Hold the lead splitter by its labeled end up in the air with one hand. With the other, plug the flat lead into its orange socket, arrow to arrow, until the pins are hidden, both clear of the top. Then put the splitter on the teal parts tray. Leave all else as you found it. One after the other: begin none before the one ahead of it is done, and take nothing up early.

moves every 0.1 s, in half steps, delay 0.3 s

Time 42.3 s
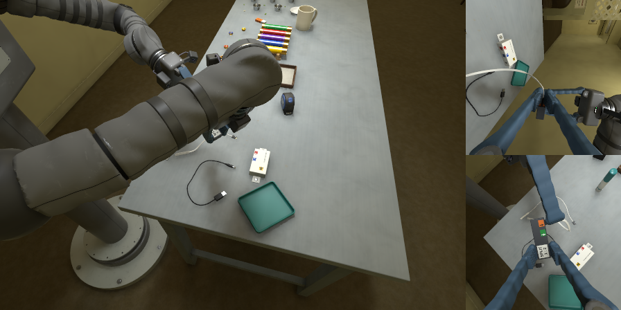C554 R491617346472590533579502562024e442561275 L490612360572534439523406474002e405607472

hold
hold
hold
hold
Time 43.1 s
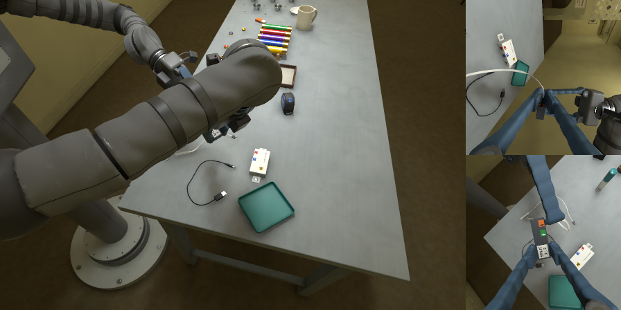C554 R491617346472590533579502562024e442561275 L490612360572534439523406474002e405607472

hold
L503502503500500500524
hold
hold
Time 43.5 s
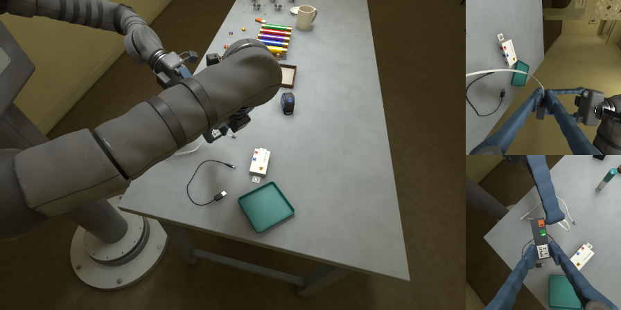C554 R491617346472590533579502562024e442561275 L490612360572534439523406474002e405607472

L500500500
hold
hold
L497498503
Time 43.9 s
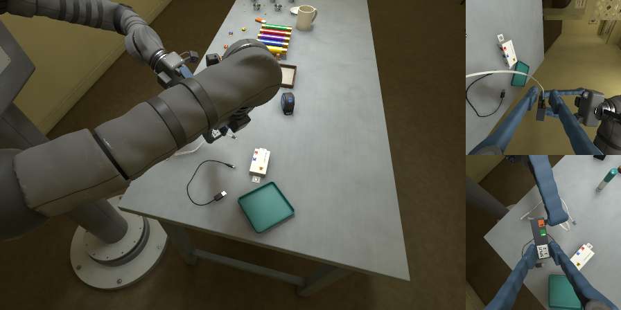C554 R491617345471590533578502562024e442561275 L491612361572534439523406474030e405606472

L490494512
L485490523
L478486535
R504502495498502499500 L474484549
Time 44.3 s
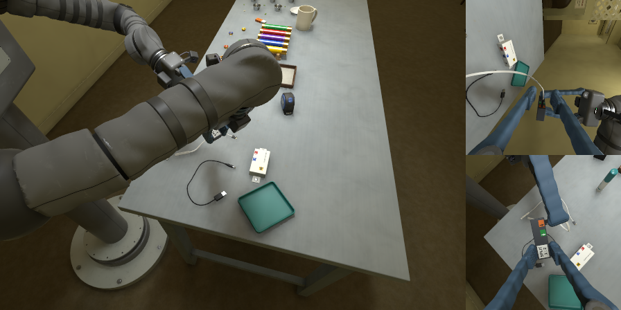C554 R491617345471590533578502562024e442561275 L490612361572534439523406474030e404606473

R518512482496510499500 L467482564
R533522466492520498500 L466480578
R550530448488530497500 L463478593
R565534431483538495500 L461478608
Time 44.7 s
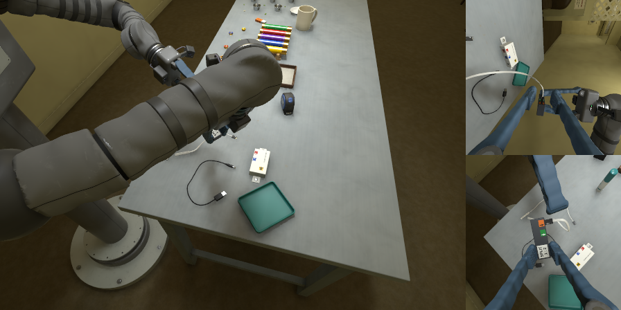C554 R491617345472590533579503561024e442561275 L487610367572534439523406475030e400603480

R580538417479548494500 L463478616500500500500
R589544405477554493500 L465480617
R595552400475558493500 L466482611
R592562401475558493500 L471484596
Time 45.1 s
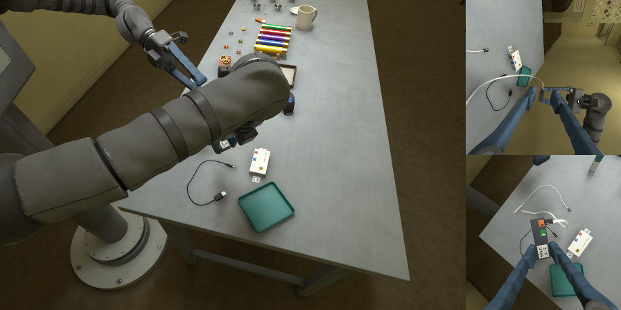C554 R500622336479593530588505547024e442562275 L480606383572534439523406474030e387594494

R580572415476554491500 L481490561
R565578431477548492500 L491494531
R547580451479542492500 L498498508
R530576467483534495500
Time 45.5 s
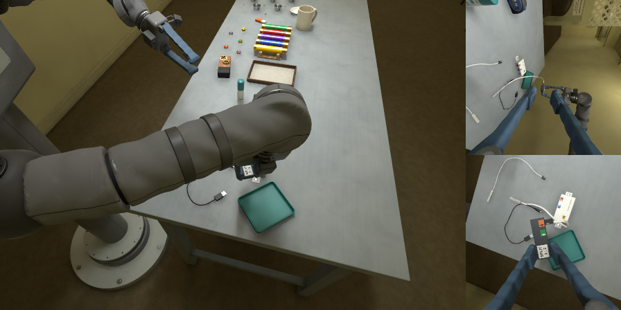C554 R515631320490597523599507515024e443565279 L475603400572534440523406474030e373582505

R518566482489524495500
R509554490495514496500
R505534497
R502518499498502499500
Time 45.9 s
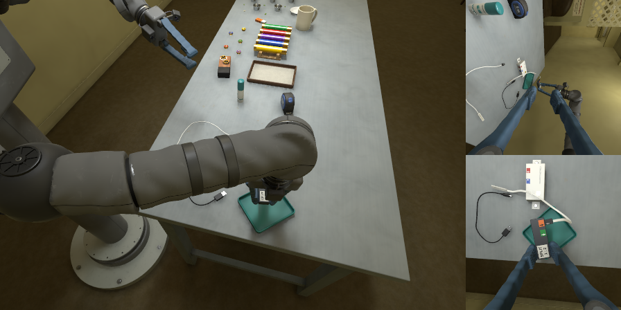C554 R522644312497599514600504491024e443571285 L474603403572534439523406474030e372581505

hold
R500500500
hold
hold
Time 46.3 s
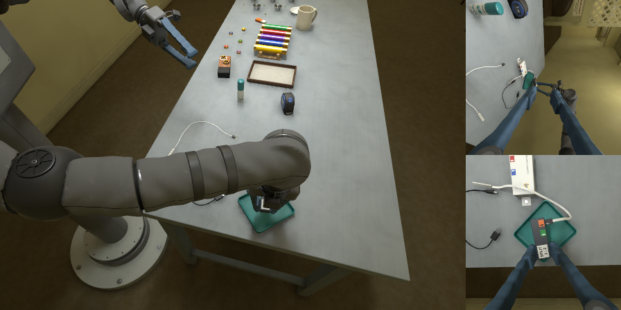C554 R523650311499599512599503487024e443573286 L474603403572534439523406474030e372581505

hold
hold
hold
hold
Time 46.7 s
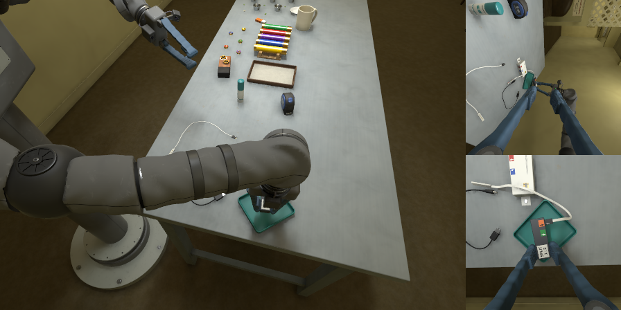C554 R523650311499599512599503487024e443573286 L474603403572534439523406474030e372581505

hold
hold
hold
hold
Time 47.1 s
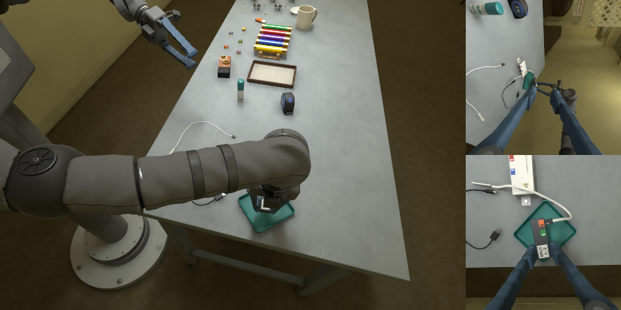C554 R523649311499599512599503487024e443573286 L474603403572534439523406474030e372581505

hold
hold
hold
hold
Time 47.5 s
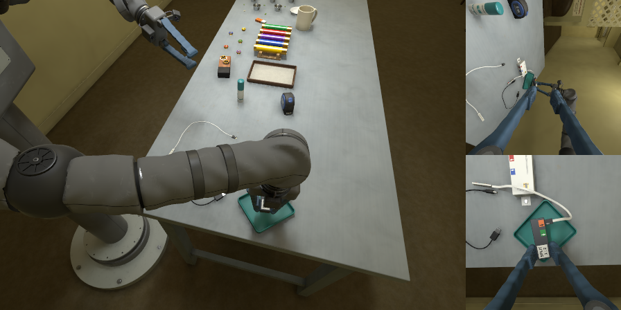C554 R523649311499599512599503487024e443573286 L474603403572534439523406474030e372581505

hold
hold
hold
hold
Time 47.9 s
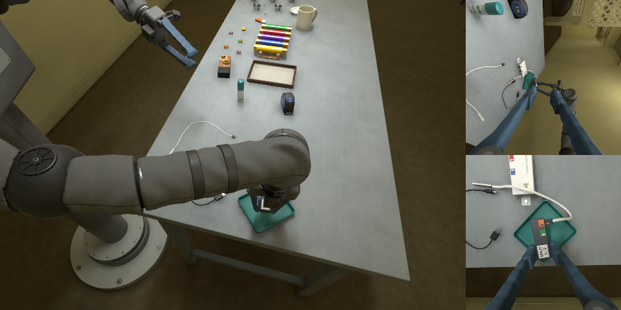C554 R523649311499599512599503487024e443573286 L474603403572534439523406474030e372581505

hold
hold
hold
hold
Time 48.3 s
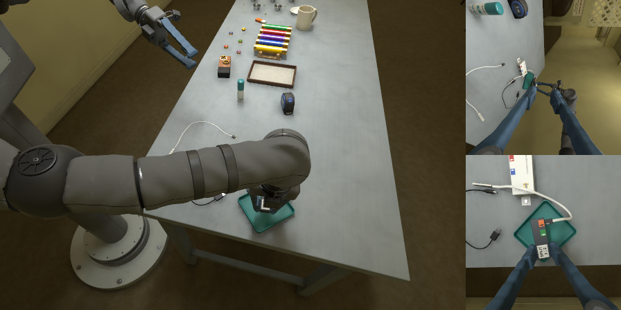C554 R523649311499599512599503487024e443573286 L474603403572534439523406474030e372581505

hold
hold
hold
hold
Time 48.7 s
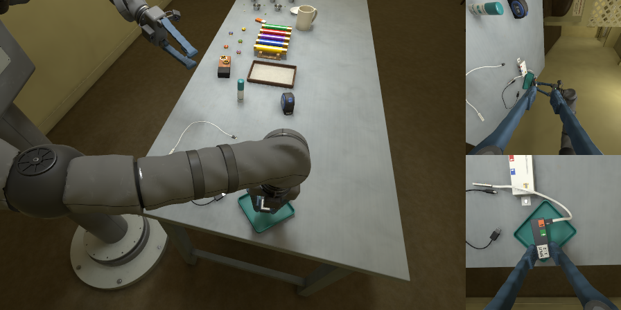C554 R523649311499599512599503487024e443573286 L474603403572534439523406474030e372581505

R499518502
R501536504
R501546504
R501544504
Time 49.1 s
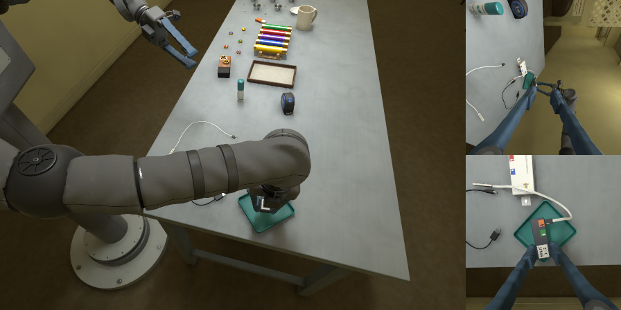C554 R523649311499599512599503487024e443573286 L474603403572534439523406474030e372581505

R499536502500500500500
R499530502
R501524502
R502520501
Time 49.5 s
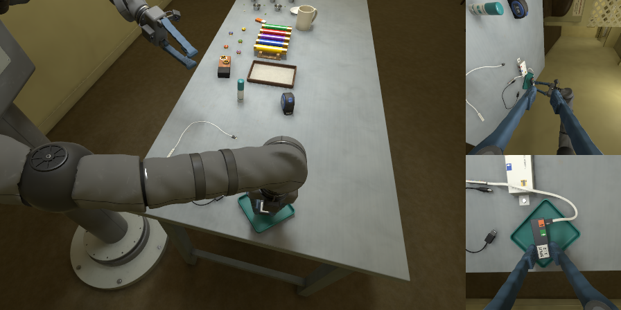C554 R523656312499599512599503487024e443577291 L474603403572534439523406474030e372581505

R502514501
R500512500
R500508500
hold
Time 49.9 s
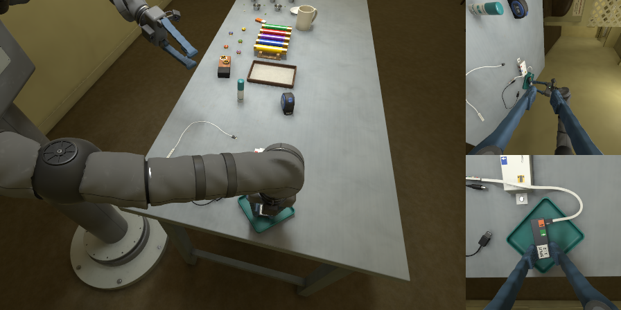C554 R523660312499599512599503487024e443579295 L474603403572534439523406474030e372581505

hold
hold
hold
hold
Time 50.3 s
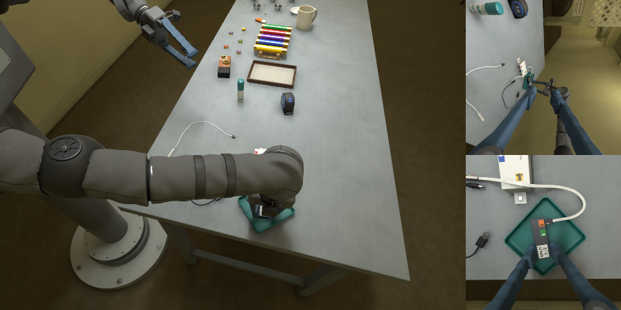C554 R523662312499599512599503487024e443579296 L474603403572534439523406474030e372581505

hold
hold
hold
hold
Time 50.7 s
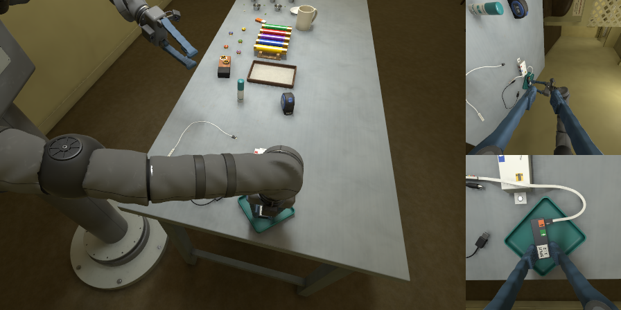C554 R523662312499599512599503487024e443579296 L474603403572534439523406474030e372581505

hold
R500500500500500500513
hold
hold
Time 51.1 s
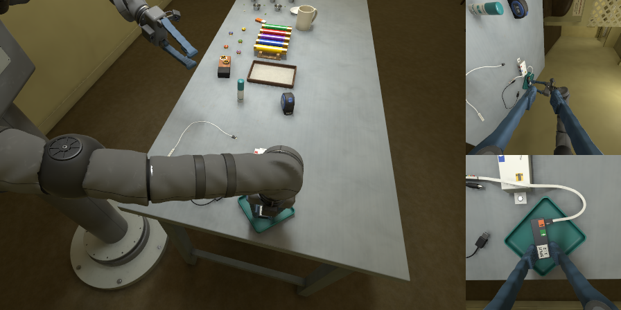C554 R523662312499599512599503487024e443579296 L474603403572534439523406474030e372581505

hold
hold
hold
R500496500
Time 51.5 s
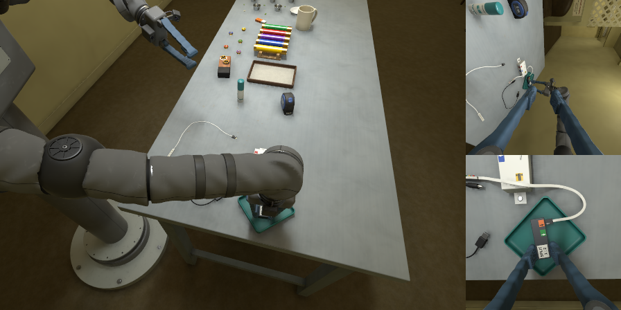C554 R523662312499599512599503487037e443579296 L474603403572534439523406474030e372581505

R500486500
R501472498
R501458498
R499444498
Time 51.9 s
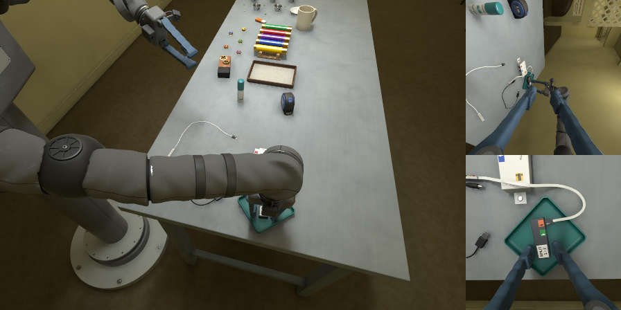C554 R523662312499599512599503487037e443579295 L474603403572534439523406474030e372581505

R499430498
R500418494
R500402492
R500396492
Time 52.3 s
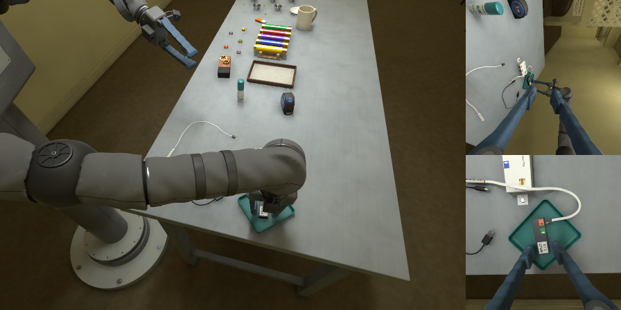C554 R523654312499599512599503487037e443574288 L474603403572534439523406474030e372581505

R500398492
R500414494e501460490
R499444496
hold
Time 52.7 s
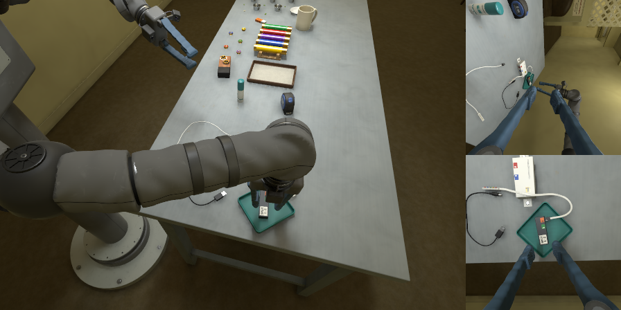C554 R524638311499599512599502487037e443565283 L474603403572534439523406474030e372581505

hold
hold
hold
hold
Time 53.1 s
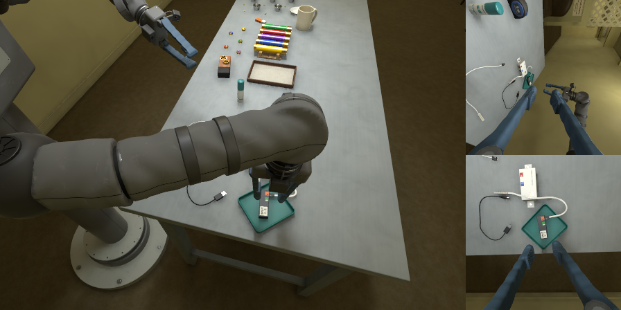C554 R524629310499599512599503487037e443562282 L474603403572534439523406474030e372581505

hold
hold
hold
hold
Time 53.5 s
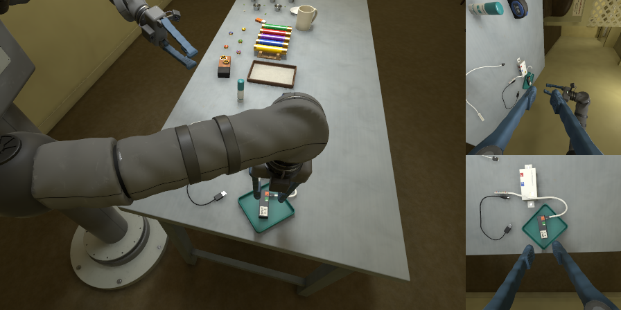C554 R524629310499599512599503487037e443562282 L474603403572534439523406474030e372581505

hold
hold
hold
hold
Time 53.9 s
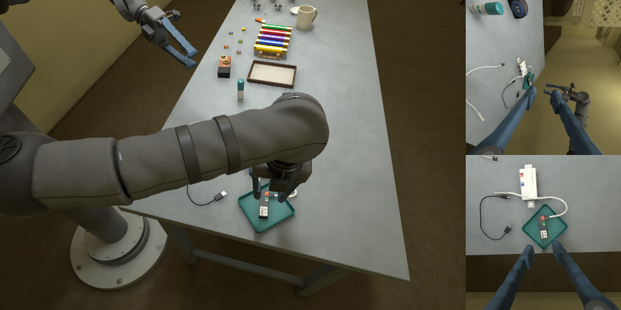C554 R524629310499599512599503487037e443562282 L474603403572534439523406474030e372581505

hold
hold
hold
hold
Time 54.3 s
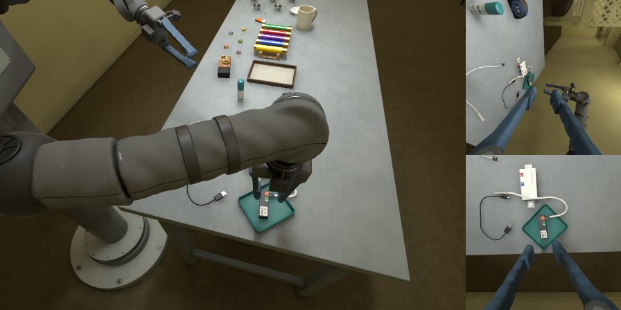C554 R524629310499599512599503487037e443562282 L474603403572534439523406474030e372581505

hold
hold
hold
hold
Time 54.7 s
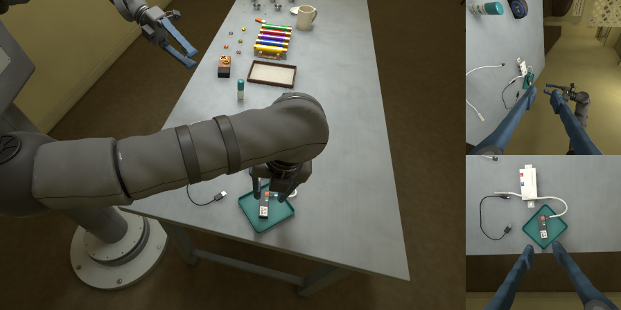C554 R524629310499599512599503487037e443562282 L474603403572534439523406474030e372581505

done
